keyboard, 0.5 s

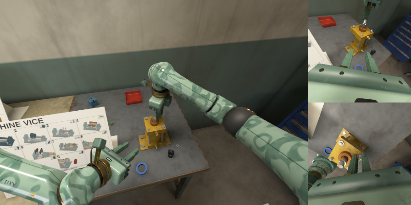R 25 451 399, 0 100 0, 44 0 90, 12. L -84 447 226, 46 49 74, 85 -1 -53, 36. Base. Head -13 44. Camera 621, 0 69 72, 100 0 0

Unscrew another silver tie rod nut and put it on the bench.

R> f1 q26 x4
